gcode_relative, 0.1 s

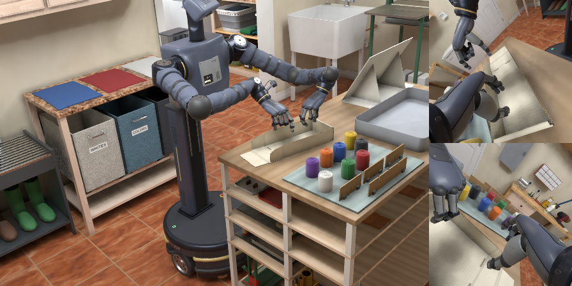R 527 11 125, 22 2 -98, 97 -5 22, 56, tips 15 -3 125, 15 93 125, 6 44 74, -10 40 66, -22 39 60. L 536 186 94, 0 0 -100, 21 98 0, 39, tips 15 -20 125, 24 -74 125, 7 -74 125, -10 -41 66, -21 -39 60. Base. Camera 1624 -1374 973, -66 60 -45, 70 71 -9

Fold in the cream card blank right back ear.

T1 G91 G1 X-0.1 Y-3.8 Z-2.1 A-0.2 B-0.7 C0.0 S42.0
T1 M100 (thumb) -0.6 2.9 -4.3
T1 M100 (index) 0.0 -6.5 -9.3
T2 G91 G1 X-0.5 Y-0.1 Z-9.7 A0.0 B0.0 C-0.6 S63.9
